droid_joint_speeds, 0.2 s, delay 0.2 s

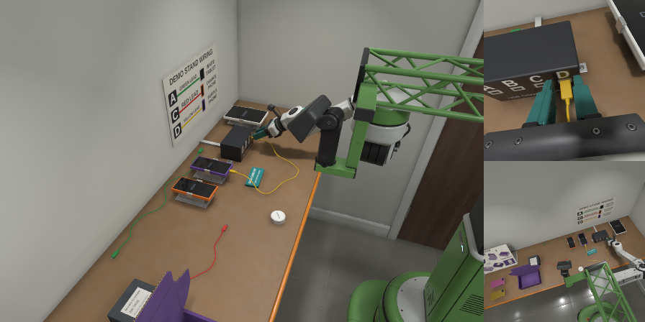R joints 97 90 -127 101 -12 -6 -82, 799 -377 892, 81 -2 -58, -2 -100 1, 28. Torso joints 392. Base. Camera 408 880 1740, 28 -74 -61, -94 -34 -1

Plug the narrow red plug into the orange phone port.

[-0.10, 0.39, -0.14, 1.01, 0.27, -1.32, 0.41, 0.70, -0.002, 0.000, 0.000, 0.00]
